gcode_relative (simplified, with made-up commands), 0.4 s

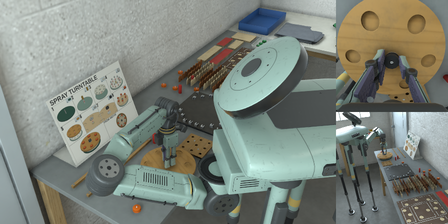R 350 -279 66, -1 0 -100, 40 -92 0, 27. Base. Camera 468 742 992, -10 -82 -56, -99 12 -1

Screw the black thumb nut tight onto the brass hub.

G91 G1 X-1.1 Y-0.3 Z-0.1 A0.0 B0.0 C-41.2 S0.0
